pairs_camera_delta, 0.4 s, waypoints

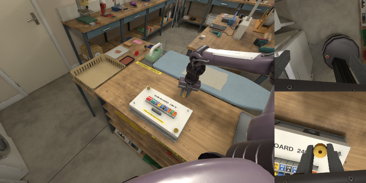R 297 21 751, 1 66 75, 95 23 -21, 23. L -513 199 323, 0 66 75, 84 -41 36, 110. Base. Head -21 49. Camera 1596, 0 -66 -75

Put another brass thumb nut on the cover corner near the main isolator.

R: position x=-96 y=+2 z=-2 rotation rx=-0.1 ry=-27.5 rz=-31.2 grip=-23 | L: position x=+0 y=+0 z=+0 rotation rx=+0.0 ry=+0.1 rz=-0.1 | base forward=+0 left=+0 turn_left=+0.0
